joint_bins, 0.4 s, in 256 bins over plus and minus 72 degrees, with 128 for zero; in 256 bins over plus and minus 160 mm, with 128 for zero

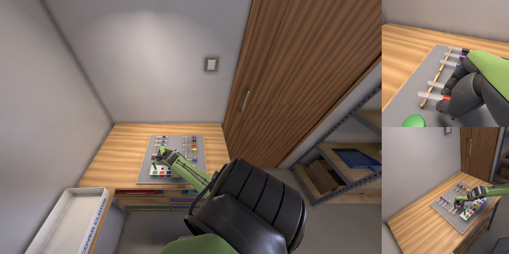R joints 1 17 95 -50 66, 545 -277 58, 40 31 -86, 66 -75 3, 2, tips 15 36 124, 16 61 125, 7 44 72, -10 40 64. Torso joints 800. Base. Head -51 44. Camera 102 -64 759, 45 -56 -69, -78 -63 0

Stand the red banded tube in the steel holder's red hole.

120 132 145 128 86 0 128 127 128 128 128 128 128 128 128 128 128 128 128 128 128 128 128 128
